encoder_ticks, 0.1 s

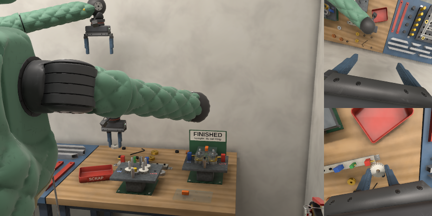R joints 70 34 -86 94 72 -84 61, 807 -99 103, 1 0 -100, 1 100 0, 37. L joints 102 18 -85 73 -82 101 -123, 900 -16 539, 0 0 -100, 0 100 0, 110. Torso joints 838. Base. Camera -766 -657 718, 95 19 -26, 19 -98 -3
2847,2430,1073,3112,2869,1094,2738,37,3211,2250,1081,2880,1118,3201,645,110,838,0,0,2048

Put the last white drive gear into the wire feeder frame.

2845,2489,1076,3196,2875,1082,2761,28,3211,2250,1081,2880,1118,3201,645,110,838,0,0,2048
